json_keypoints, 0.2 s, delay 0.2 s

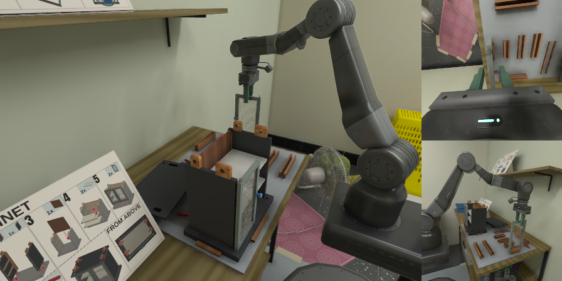R 595 -260 238, 0 0 -100, 1 100 0, 34. Base. Camera 179 752 614, 46 -75 -48, -86 -51 -2
{"arm": {"points": [595.4, -260.0, 358.1, 595.0, -286.5, 238.0, 595.7, -232.7, 238.2]}, "base": [0.0, 0.0, 0.000]}

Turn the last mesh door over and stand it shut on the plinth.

{"arm": {"points": [595.5, -259.9, 358.0, 595.5, -269.7, 237.9, 595.7, -249.7, 238.0]}, "base": [0.0, 0.1, 0.000]}
